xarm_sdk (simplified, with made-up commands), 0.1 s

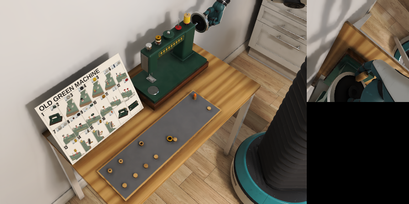R 532 -469 190, 72 70 -5, -4 -3 -100, 54, tips 15 14 124, 24 83 125, 6 83 126, -10 43 56, -22 42 51. Base. Camera 796 826 1222, -1 -61 -80, -100 1 0
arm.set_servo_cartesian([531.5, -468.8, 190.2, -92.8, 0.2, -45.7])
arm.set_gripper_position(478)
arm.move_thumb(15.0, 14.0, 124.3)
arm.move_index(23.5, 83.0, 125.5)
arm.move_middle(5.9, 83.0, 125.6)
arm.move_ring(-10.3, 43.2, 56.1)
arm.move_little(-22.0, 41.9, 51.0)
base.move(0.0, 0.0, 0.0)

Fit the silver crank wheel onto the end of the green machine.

arm.set_servo_cartesian([536.8, -463.6, 192.1, -92.7, 0.1, -45.9])
arm.set_gripper_position(344)
arm.move_thumb(17.3, 41.9, 118.3)
arm.move_index(20.9, 63.7, 122.6)
arm.move_middle(7.8, 68.6, 123.0)
arm.move_ring(-10.4, 43.5, 55.9)
arm.move_little(-21.3, 41.1, 51.6)
